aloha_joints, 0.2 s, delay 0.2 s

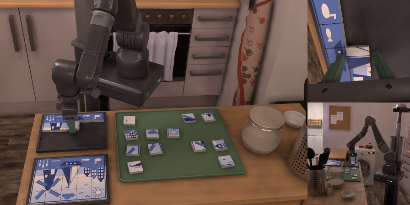R joints 80 40 93 -3 53 70, 62 -458 27, -6 9 -99, 53 -84 -11, 54. Torso joints 490. Base. Camera 659 -1194 825, -30 74 -60, 91 41 6
[1.401, 0.706, 1.617, -0.058, 0.916, 1.217, 0.49, 0.490, 0.000, 0.000, 0.000]

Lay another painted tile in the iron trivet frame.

[1.381, 0.676, 1.617, -0.050, 0.944, 1.204, 0.49, 0.490, 0.000, 0.000, 0.000]
